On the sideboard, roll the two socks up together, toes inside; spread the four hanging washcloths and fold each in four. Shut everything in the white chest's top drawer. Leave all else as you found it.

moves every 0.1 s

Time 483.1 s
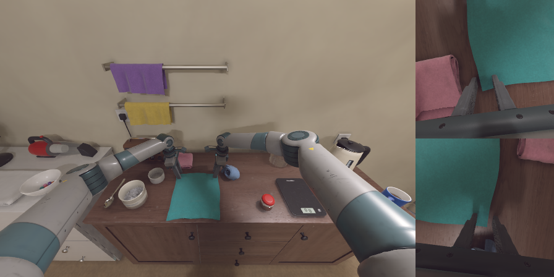C535 R509667395483599500502500600036e573567335 L455668394517598500499500400035e396591323 E500535

R500502498 L501504499
L502505498
R500502499 L502506498
L502507498
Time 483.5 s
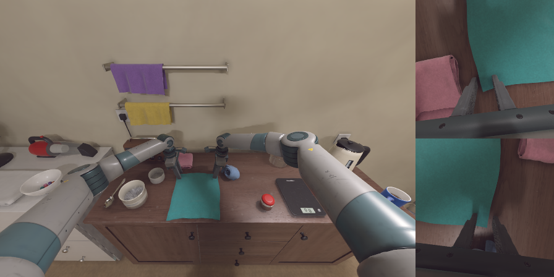C535 R509668395483599500502500600036e573568336 L456669394517599500499500400035e397592324 E500535

R500503499
R500503499 L501505498
hold
L501504498
hold
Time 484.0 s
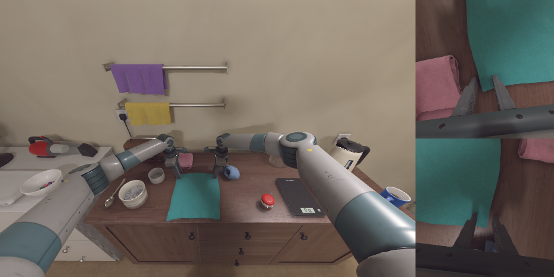C535 R509669395483599500502500600036e572569336 L455669394517599500499500400035e397591324 E500535

hold
R501502499500500500497 L501504498500500500497
R501502499500500500496
hold
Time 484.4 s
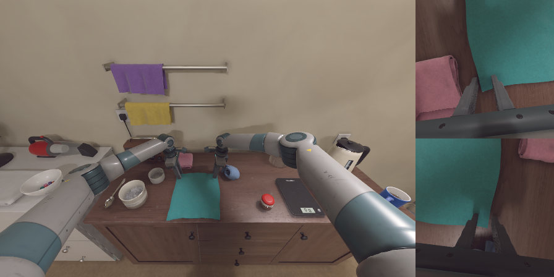C535 R509668395483599499502501600032e572569336 L456669394517599499499500400032e397591324 E500535

R501501500501500500497 L501503499501500500497
hold
R501501500501500500497 L501504500501500499497
hold
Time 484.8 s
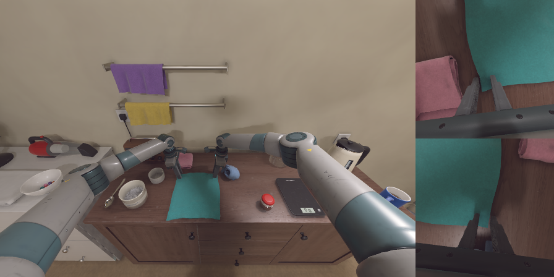C535 R509668395483599500501500600026e572569336 L456669394517599499498500400027e397591324 E500535

R501501499500500500497 L501503499501499500497
hold
R500502500501500500497 L500504499501500500497
hold
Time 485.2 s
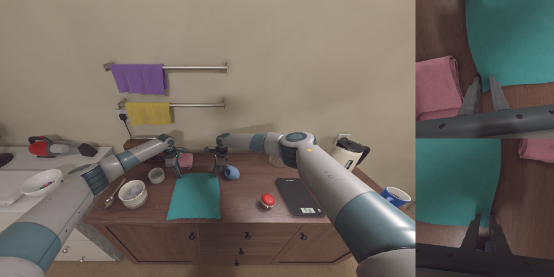C535 R509668395483599500501500600021e572569336 L456668394517599500499500400021e397592324 E500535

R501501500501500500497 L500504499500500499497
hold
R501502499500500500497 L500504500500500500497
hold
